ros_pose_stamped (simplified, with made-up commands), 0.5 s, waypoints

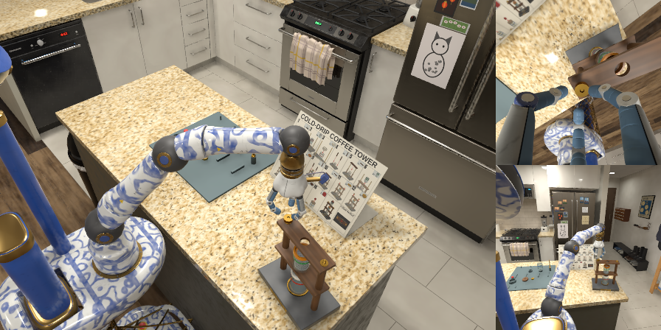R 460 -363 312, 0 0 -100, -91 -40 0, 38, tips 0 -27 146, 24 13 146, -23 14 146. Base. Camera -105 -838 1163, 48 55 -68, 75 -66 0
pose: {position: {x: 0.4599, y: -0.3626, z: 0.3123}, orientation: {x: -0.838, y: 0.546, z: -0.002, w: 0.001}}
gripper: {position: 0.0380}
thumb: {thumb_x: 0.0000, thumb_y: -0.0268, thumb_z: 0.1462}
index: {index_x: 0.0236, index_y: 0.0127, index_z: 0.1463}
middle: {middle_x: -0.0235, middle_y: 0.0141, middle_z: 0.1462}
base: {forward: 0.0000, left: 0.0000, turn_left: 0.000}

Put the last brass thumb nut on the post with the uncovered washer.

pose: {position: {x: 0.4867, y: -0.2501, z: 0.3062}, orientation: {x: -0.968, y: 0.250, z: -0.002, w: 0.002}}
gripper: {position: 0.0398}
thumb: {thumb_x: 0.0000, thumb_y: -0.0274, thumb_z: 0.1462}
index: {index_x: 0.0242, index_y: 0.0134, index_z: 0.1464}
middle: {middle_x: -0.0243, middle_y: 0.0143, middle_z: 0.1462}
base: {forward: 0.0001, left: -0.0004, turn_left: 0.000}
